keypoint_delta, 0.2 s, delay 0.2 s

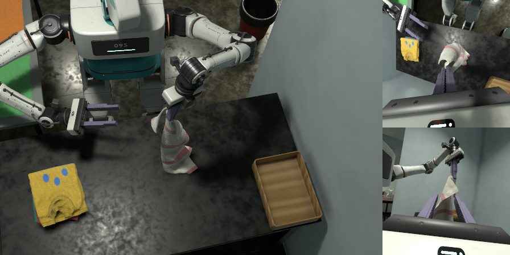R -154 1598 793, 95 -30 -8, -8 -1 -100, 53. L 43 1475 737, -21 97 -9, 79 22 57, 3. Base. Camera 1882, 7 90 43, 100 -7 0

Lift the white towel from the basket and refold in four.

R515499505499498500498498500 L497500493500499502505502511 B500500500
